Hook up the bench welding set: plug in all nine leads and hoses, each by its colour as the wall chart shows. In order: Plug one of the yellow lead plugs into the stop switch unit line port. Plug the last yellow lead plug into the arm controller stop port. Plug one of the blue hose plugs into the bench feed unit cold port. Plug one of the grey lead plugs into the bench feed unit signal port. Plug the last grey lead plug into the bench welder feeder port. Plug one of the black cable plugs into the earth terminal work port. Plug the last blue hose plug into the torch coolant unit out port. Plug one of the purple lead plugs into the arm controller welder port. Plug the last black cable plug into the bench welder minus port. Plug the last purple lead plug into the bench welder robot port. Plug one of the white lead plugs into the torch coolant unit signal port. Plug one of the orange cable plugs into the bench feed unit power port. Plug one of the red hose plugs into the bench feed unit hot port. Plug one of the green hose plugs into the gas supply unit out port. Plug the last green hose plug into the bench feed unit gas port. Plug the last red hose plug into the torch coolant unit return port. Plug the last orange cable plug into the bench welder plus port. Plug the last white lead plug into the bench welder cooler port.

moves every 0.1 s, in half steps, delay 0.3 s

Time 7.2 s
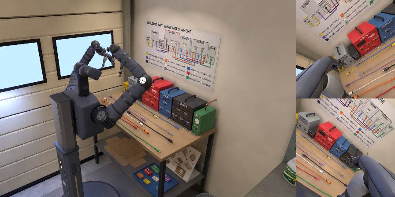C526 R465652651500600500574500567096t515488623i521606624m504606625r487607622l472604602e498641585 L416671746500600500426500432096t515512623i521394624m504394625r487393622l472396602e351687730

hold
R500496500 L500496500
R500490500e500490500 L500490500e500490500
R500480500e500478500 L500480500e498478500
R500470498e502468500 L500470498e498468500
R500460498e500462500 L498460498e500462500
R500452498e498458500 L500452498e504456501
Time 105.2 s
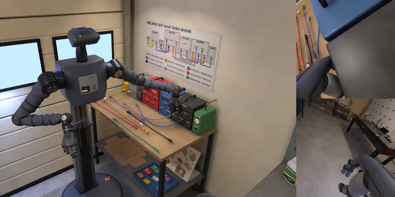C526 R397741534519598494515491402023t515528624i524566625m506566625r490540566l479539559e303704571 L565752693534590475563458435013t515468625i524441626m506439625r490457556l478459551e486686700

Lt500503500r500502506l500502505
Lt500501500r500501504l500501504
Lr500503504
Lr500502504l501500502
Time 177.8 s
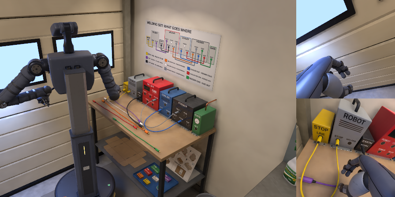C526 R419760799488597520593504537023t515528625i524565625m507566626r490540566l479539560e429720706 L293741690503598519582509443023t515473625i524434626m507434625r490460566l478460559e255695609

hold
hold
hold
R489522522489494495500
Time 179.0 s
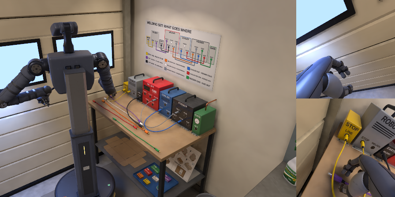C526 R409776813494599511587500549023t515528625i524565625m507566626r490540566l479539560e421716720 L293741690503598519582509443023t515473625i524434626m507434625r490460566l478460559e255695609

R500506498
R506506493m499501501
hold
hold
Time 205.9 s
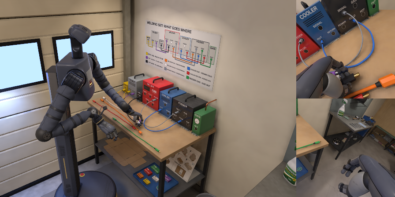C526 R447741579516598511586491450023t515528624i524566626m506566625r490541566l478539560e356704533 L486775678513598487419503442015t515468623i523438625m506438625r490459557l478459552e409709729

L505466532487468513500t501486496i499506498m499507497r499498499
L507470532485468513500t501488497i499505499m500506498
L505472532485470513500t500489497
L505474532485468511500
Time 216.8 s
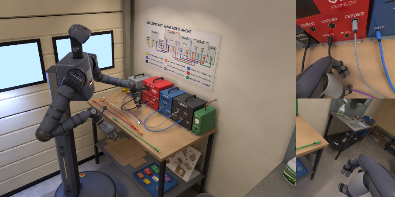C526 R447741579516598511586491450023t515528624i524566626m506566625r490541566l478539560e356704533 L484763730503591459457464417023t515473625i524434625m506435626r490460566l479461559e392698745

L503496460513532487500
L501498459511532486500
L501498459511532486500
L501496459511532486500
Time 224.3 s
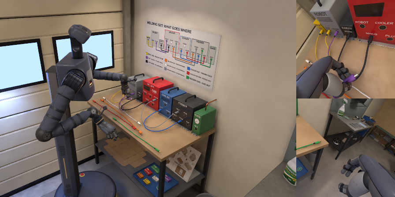C526 R447741579516598511586491450023t515528624i524566626m506566625r490541566l478539560e356705533 L460746743514594470506469405010t514466625i524440626m506440626r490457556l478458550e374692748

L526508547492464498500
L537512554495464497500e546510496
L550516561497464497500
L559518563498466498500
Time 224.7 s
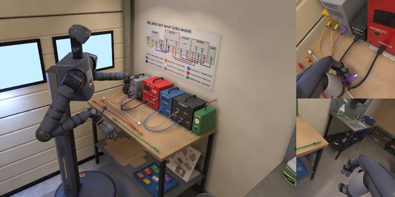C526 R447741579516598511586491450023t515528624i524566626m506566625r490541566l478539560e356705533 L465747754525592469533461414010t514466625i524440626m506440626r490457556l478458550e382698745

L564520560498470498500
L547514544500480500500
L520506519
L501500504
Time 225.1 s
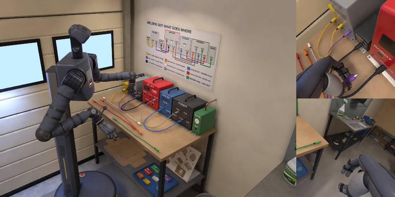C526 R447741579516598511586491450023t515528624i524566626m506566625r490541566l478539560e356704533 L477751767535590473554458427010t514466625i524440626m506440626r490457556l478458550e398699744

L496498499
hold
hold
hold
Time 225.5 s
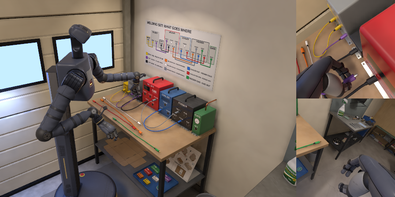C526 R447741579516598511586491450023t515528624i524566626m506566625r490541566l478539560e356704533 L481753772536590475559458431010t514466625i524440626m506440626r490457556l478458550e401699743

L502500498
hold
L500500500
hold
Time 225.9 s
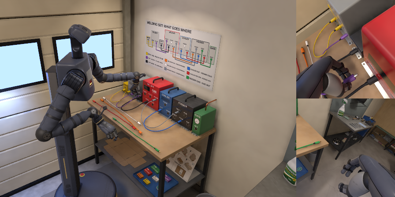C526 R447741579516598511586491450023t515528624i524566626m506566625r490541566l478539560e356704533 L481753772536590476558458431010t514466625i524440626m506440626r490457556l478458550e401699743

hold
L519496517
L536494533500502502500
L536496533
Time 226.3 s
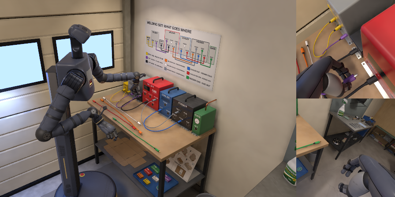C526 R447741579516598511586491450023t515528624i524566626m506566625r490541566l478539560e356704533 L482753772536590476558458430010t514466625i524440626m506440626r490457556l478458550e401699743

L526498522
R500500500 L513498513
L506498508
L507500506
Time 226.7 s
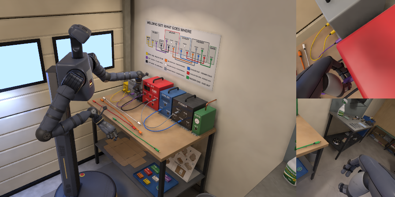C526 R447741579516598511586491450023t515528624i524566626m506566625r490541566l478539560e356704533 L488752778535590475558458430010t514465625i524440626m506440626r490457556l478458550e410696744

L509500506
L511500507
L510500509
hold
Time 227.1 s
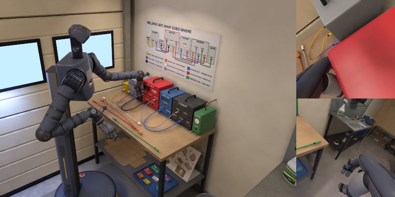C526 R447741579516598511586491450023t515528624i524566626m506566625r490541566l478539560e356704533 L490752779535590475558458430010t513466624i524440626m506440626r490457556l478458550e413696743

L505498503t505478492m500511495
hold
hold
L511498505t506474490i498512496m499513494
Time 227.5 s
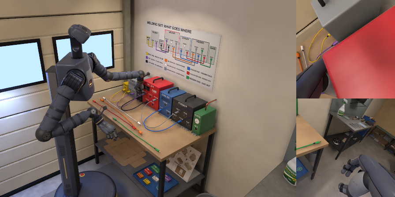C526 R447741579516598511586491450023t515528624i524566626m506566625r490541566l478539560e356704533 L491752780535590475558458430010t513465624i523441626m506440626r490457556l478458550e414695743

L517496506t507466484i497516493m499517491l500500501
L519496508t508466484i497517493
L521496509m498518491
L522496509t509466484
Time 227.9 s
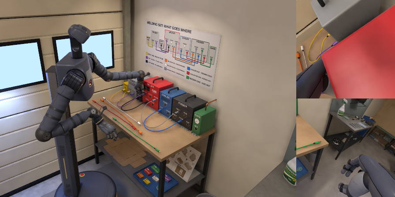C526 R447741579516598511586491450023t515528624i524566626m506566625r490541566l478539560e356704533 L491752780534591475559459430010t513465624i523440626m507440626r490457556l478458550e415695743

L521498509
hold
L515498506501502496500
Lt511466484l501500500
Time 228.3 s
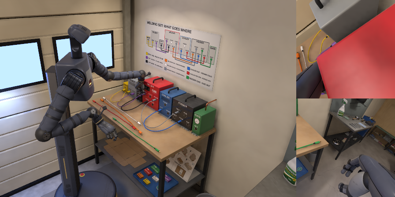C526 R447741579516598511586491450023t515528624i524566626m506566625r490541566l478539560e357704533 L493752781534591475559459430009t511465624i522440626m506440626r490457556l478458551e418694743

hold
L513498505t512468485i499516493m500517491
L502500500t511470487i499515494m500515492
L493500496t511473489i499514495
L493500496t509474489i498513495m497514493
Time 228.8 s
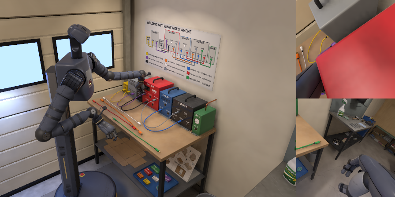C526 R446741579516598511586491450023t515528624i524566626m506566625r490541566l478539560e357704533 L493752781534591475558459430009t511465624i522440626m506440626r490457556l478458551e418694743

L495500497t507475490m498513493
Lt507476491i498512496m498512494
hold
Lt505482494i498509497m499509496
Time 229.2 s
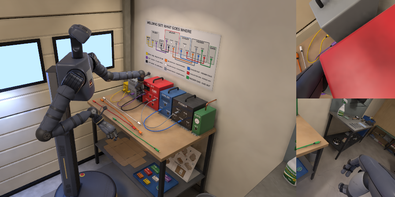C526 R447741579516598510586491450023t515528624i524566626m506566625r490541566l478539560e356704533 L492752781535590475557458430010t515465624i524440626m507440626r490457556l478458551e415695743

Lt501494498i499503499m501503499
Lt499501500i499499500m501499500
Lt499502500i500498500m500498500
L498500500t500502500i500497500m500497500
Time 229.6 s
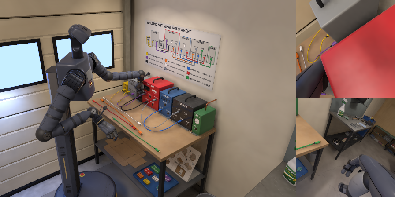C526 R447741579516598511586491450023t515528624i524566626m506566625r490541566l478539560e356704533 L492752780535590475557458430011t516466625i525440626m506440625r490457556l478458551e414695743

Lt500503500i500496500m500496500
Lt500505500i500496500m500496500r500502503l501502502
Lr500501503l501503503
Lt500502500r500502506l500502506
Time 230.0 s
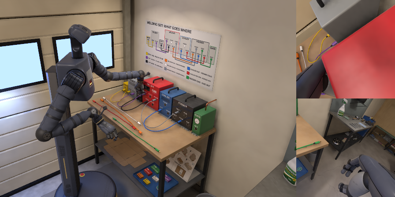C526 R447741579516598511586491450023t515528624i524566626m506566625r490541566l478539560e356704533 L491752780535590475558458430017t515469625i524437626m507437626r490457556l478458551e414695743

Lr500501504
Ll500500503
Li499501500r500500502l501500502
L500498500r500500502
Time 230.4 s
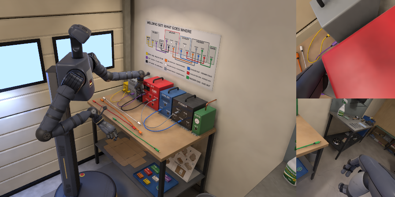C526 R447741579516598511586491450023t515528624i524566626m506566625r490541566l478539560e356704533 L491752780535590475558458430024t515473625i524434626m507434626r490459561l478461556e414695743

L494490501r500500502l500500502
L486480499r500500502l500500501
L473472494t500499500
L458470484r500501501e449496517
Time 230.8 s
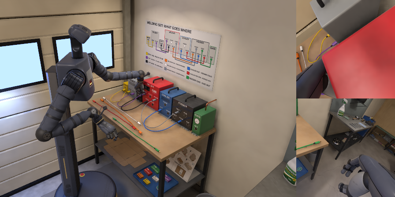C526 R447741579516598511586491450023t515528624i524566626m506566625r490541566l478539560e356704533 L491751780535590475558458430024t515473625i523435626m507434626r490459564l479461559e414695743

L444474469
L438484457
L458492470
hold
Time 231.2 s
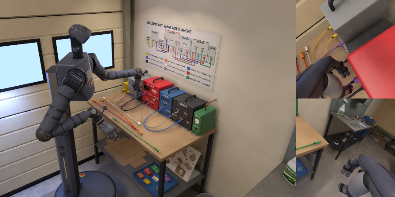C526 R447741579516598511586491450023t515528624i524566626m506566625r490541566l478539560e356704533 L482745777535590475558458430023t515472625i523435626m507434626r490460566l479461559e403695747

hold
hold
L494500482502508502500
L486498464503518503500
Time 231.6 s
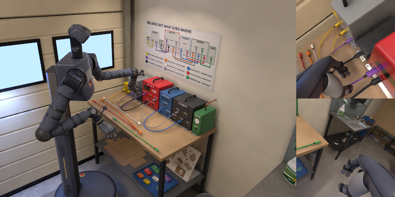C526 R447741579516598511586491450023t515528624i524566626m506566625r490541566l478539560e356704533 L477744773535590475557458430023t515472625i523435626m507434626r490460566l479461559e396696747

L485496458505522503500
L489496458505522503500
L496500474503514503500
hold
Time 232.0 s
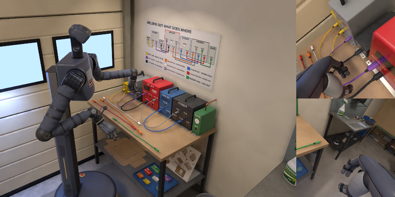C526 R447741579516598510586491450023t515528624i524566626m506566625r490541566l478539560e356704533 L475744768532591474552460424023t515472625i523435626m507434626r490460566l479461559e394696746

hold
hold
hold
hold
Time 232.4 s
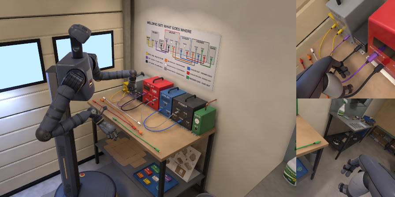C526 R447741579516598511586491450023t515528624i524566626m506566625r490541566l478539560e356704533 L474744763528592474546463419023t515472625i523435626m507434626r490460566l479461559e392696746

L500498500
L500498500
L498498500
hold
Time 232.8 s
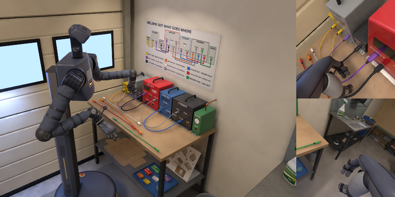C526 R447741579516598511586491450023t515528624i524566626m506566625r490541566l478539560e356704533 L474744763528592473546463419023t515472625i523435626m507434626r490460566l479461559e392696746

hold
hold
B500500495
B500500481
B500500463
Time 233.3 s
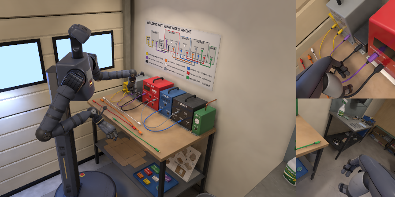C526 R447741579516598511586491450023t515528624i524566626m506566625r490541566l478539560e356704533 L474743763528592473546463419023t515472625i523435626m507434626r490460566l479461559e392696746

L502500498 B500500449
L503498497 B500500444
R498500498 B500500448
B500500461
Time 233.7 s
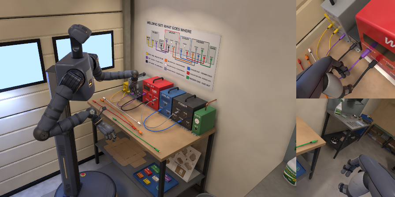C526 R443741574517598509582491444023t515528624i524566626m506566625r490541566l478539560e347704535 L483743756526592471540463416023t515472625i523435626m507434626r490460566l479461559e403696744

B500500479
L497502503
R502500502
L500500502
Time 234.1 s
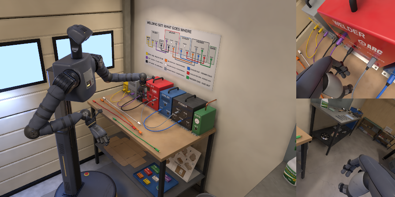C526 R434741564518598507574491433023t515528624i524566626m506566625r490541566l478539560e336704539 L500743739522592468528463411023t515472625i523435626m507434626r490460566l479461559e417696740

hold
hold
L490508481504514499500
L482516463511528498500
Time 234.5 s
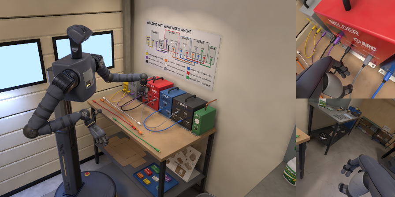C526 R434741564518598507574491433023t515528624i524566626m506566625r490541566l478539560e336704539 L501743739522592468527463411023t515472625i523435626m507434626r490460566l479461559e417696740

L479518456513534499500
L481516459511534498500
L481516459511532496500
L481518459511532496500
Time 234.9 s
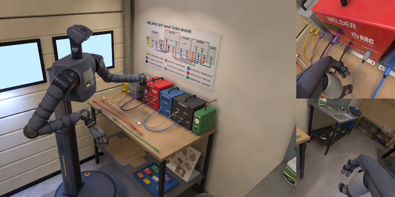C526 R434741564518598507574491433023t515528624i524566626m506566625r490541566l478539560e336704539 L498746734518594470515467407023t515472625i523435626m507434626r490460566l479461559e413696741

L479518458509534496500
L479518458510534494500
L479518458510532494500e481490510
L479518458510532494500
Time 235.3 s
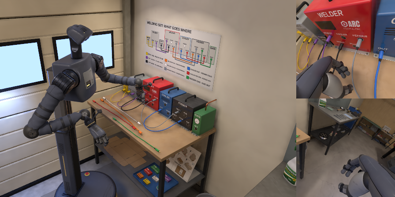C526 R434741564518598507574491433023t515528624i524566626m506566625r490541566l478539560e336704539 L493750725513596474490476404023t515472625i523435626m507434626r490460566l479461559e408696742

L480518461508532492500
L480518461508534492500
L479518458508534492500
L479518458506532491500
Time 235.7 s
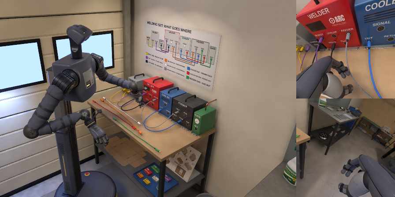C526 R434741564518598507574491433023t515528624i524566626m506566625r490541566l478539560e336704539 L488754716512597479465484408023t515472625i523435626m507434626r490460566l479461559e404694743

L478518460506532491500
L478518460506534491500e486490507
L478518460505534489500e487490505
L480516463504530491500e485494503
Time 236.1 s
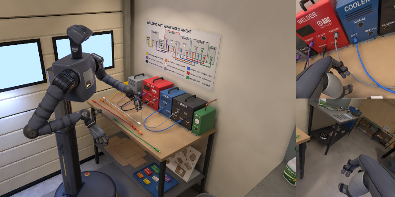C526 R434741564518598507574491433023t515528624i524566626m506566625r490541566l478539560e336704539 L485757708513597481444491417023t515472625i523435626m507434626r490460566l479461559e400693744

L487510476501518494500e491496502
hold
hold
L502500500500500500500
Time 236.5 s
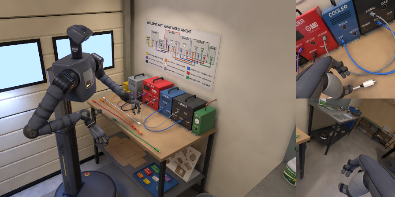C526 R434741564518598507574491433023t515528624i524566626m506566625r490541566l478539560e336704539 L480761699515597482425499434023t515472625i523435626m507434626r490460566l479461559e397692745

L505504497502500500500
L525522473511504507500
L543542448517508514500
L537556455514508511500
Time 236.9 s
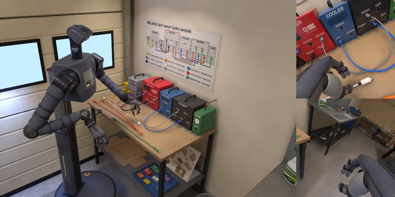C526 R434741564518598507574491433023t515528624i524566626m506566625r490541566l478539560e336704539 L480762698515597482423500436023t515472625i523435626m507434626r490460566l479461559e397692745

L519564478
L503556495
L498538500500500500500
L498520502
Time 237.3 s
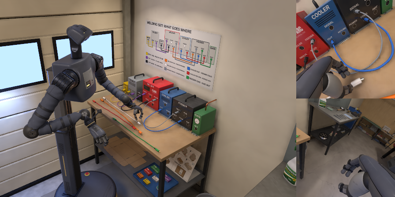C526 R435741564518598507574491433023t515528624i524566626m506566625r490541566l478539560e336704539 L486772691508599490420500439023t515472625i523435626m507434626r490460566l479461559e405704733

Le505498503
Lt500500499
hold
Lt500494500i500506500m500503501
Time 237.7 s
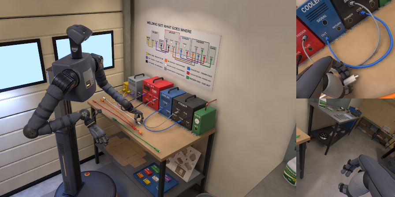C526 R434741564518598507574491433023t515528624i524566626m506566625r490541566l478539560e336704539 L487778690508599491420501440022t515472625i523435626m507435625r490460566l479461559e405706731

Lt500496500m500504501
Lt500496500i500507499
Lt500495500i500507499m500505500
Lt499500500i500502500m500505501
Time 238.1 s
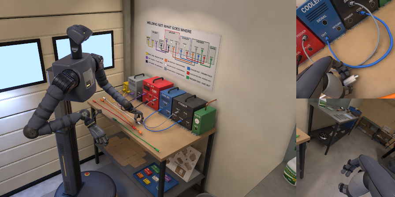C526 R434741564518598507574491433023t515528624i524566626m506566625r490541566l478539560e336704539 L487778690508599491420501440020t515471624i523436626m507436625r490460566l479461559e406706732

Lt500498499i500502499m500499500
Lt501491497i499505498m499502499r500500499
Lt502482494i499508497m499505497r500500497l501500498
Lt502478493i498511497m499509497
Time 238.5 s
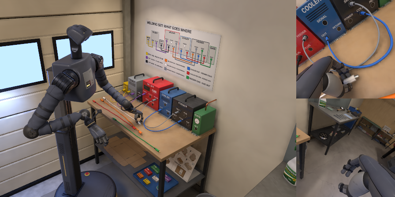C526 R434741564518598507574491433023t515528624i524566626m506566625r490541566l478539560e336704539 L487778690508599491420501440013t515469625i524441626m507441625r490460566l479461559e406706732

Lt502480493i498511496r500500497l501500497
Lr500500497
Lr500500497l501500497
Lr500500497
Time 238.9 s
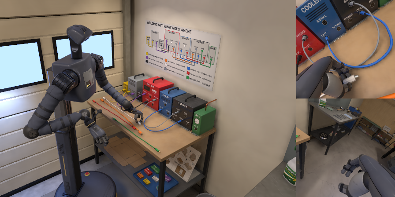C526 R434741564518598507574491433023t515528624i524566626m506566625r490541566l478539560e336704539 L487779690508599491420501440011t515467624i524442626m506440624r490460563l479461558e406706731

L496500499r500500497l500500498
L496484499
L502462502r500499498l500499498
L518438512498490502500
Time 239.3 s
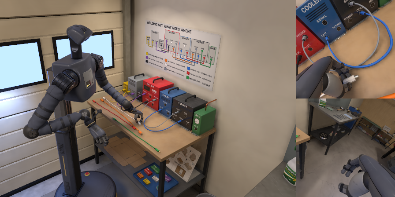C526 R434741564518598507574491433023t515528624i524566626m506566625r490541566l478539560e336704539 L487778690508599491420501440010t515467624i524442626m506440625r490460560l480461554e405706732

L532430522497480505500
L546442531494472507500m500508496r499499499l500499499
L555460537492466506500e542504489
L552474534492464506500e541510481
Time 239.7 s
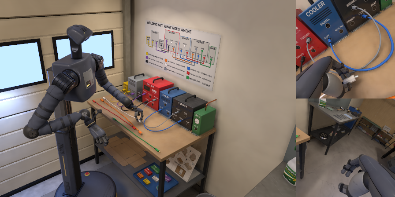C526 R434741564518598507574491433023t515528624i524566626m506566625r490541566l478539560e336704539 L489769692507599490424499435010t515467624i524442626m506440625r491460557l479460552e408704734

L543482526492464506500r500498499l500499499e539514474
L534486522493464505500
L529486519493462505500
L525488516491462504500
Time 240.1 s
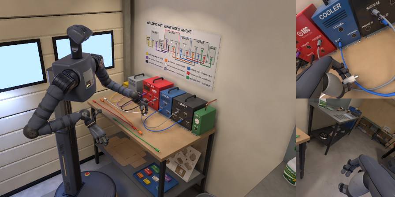C526 R435741564518598507574491433023t515528624i524566626m506566625r490541566l478539560e336704539 L499761698505599486440492421010t515467624i524442626m506440625r490459557l479459551e414705731

L525490514491464504500
L523492516491464502500
L522492513491464502500
L520492513491464502500
